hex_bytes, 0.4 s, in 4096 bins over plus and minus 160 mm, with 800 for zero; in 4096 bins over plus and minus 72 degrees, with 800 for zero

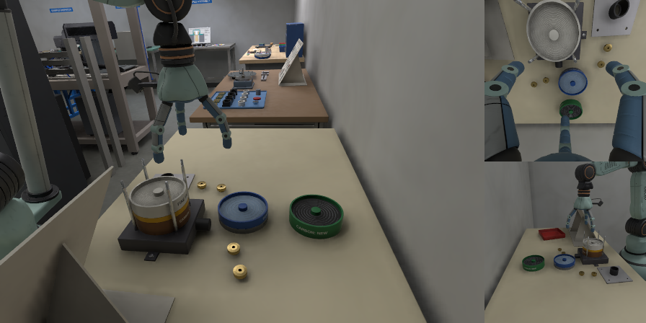R -116 218 504, 0 100 0, 61 0 79, 136, tips 0 -76 147, 66 38 147, -66 37 147. Base. Camera 431, -2 47 88, 100 5 0

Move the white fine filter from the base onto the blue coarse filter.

A4F56C9688008008000B1800800800800800800800800800800800800
